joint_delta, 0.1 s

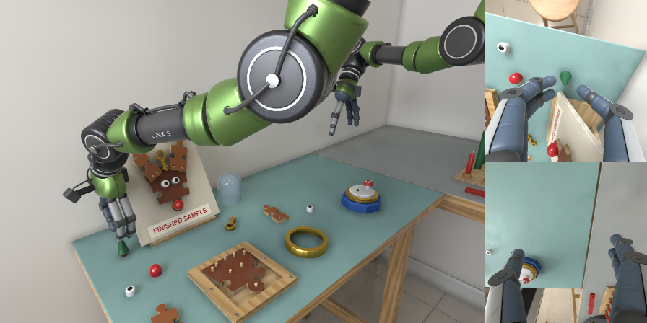R joints 7 29 63 38 -105 73, 616 -221 164, 0 0 -100, 26 -97 0, 126, tips 0 -75 146, 12 74 147, -12 74 147. L joints 33 22 56 17 -43 153, 566 516 65, -3 -1 -100, 97 26 -3, 31, tips 0 25 145, 12 -23 146, -12 -23 146. Torso joints 809. Base. Camera -72 564 439, 81 -46 -36, -51 -86 -4

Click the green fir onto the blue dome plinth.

L502522418531561464497t500499500i500502500m500502500 B500500500
